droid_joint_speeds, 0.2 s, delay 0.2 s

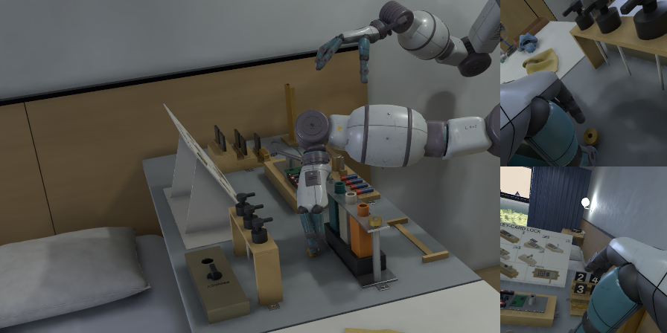R joints 22 38 -19 131 24 -60 47, 612 -135 272, 37 40 -84, 92 0 40, 119, tips 21 -14 152, 30 130 154, 6 130 154. L joints 45 28 -19 69 -3 -100 90, 748 517 42, -1 0 -100, 0 -100 0, 25, tips 21 -26 153, 22 -90 154, 8 -54 92. Torso joints 557. Camera 758 1831 737, 8 -93 -36, -99 -5 -10

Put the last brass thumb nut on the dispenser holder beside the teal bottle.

[0.00, 0.00, 0.00, 0.00, 0.00, 0.00, 0.00, 0.00, 0.000, 0.000, 0.000, 0.000, 0.000, 0.000, 0.000, 0.000, 0.000, -0.01, -0.01, 0.00, -0.04, -0.01, 0.04, 0.01, 0.79, 0.000, 0.000, 0.000, 0.000, 0.000, 0.000, 0.000, 0.000, 0.000, 0.000]
